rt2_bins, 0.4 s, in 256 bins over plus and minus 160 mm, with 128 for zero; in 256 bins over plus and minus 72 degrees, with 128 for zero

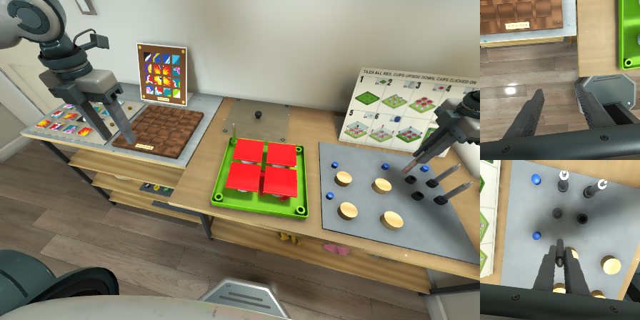R 600 -479 153, 1 0 -100, -100 0 -1, 15. L 431 388 258, 0 0 -100, 0 -100 0, 60. Base. Camera 130 13 587, 64 11 -76, 17 -99 0

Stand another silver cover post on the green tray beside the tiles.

0 102 217 132 128 128 128 242 128 128 128 128 128 128 135 128 128 128
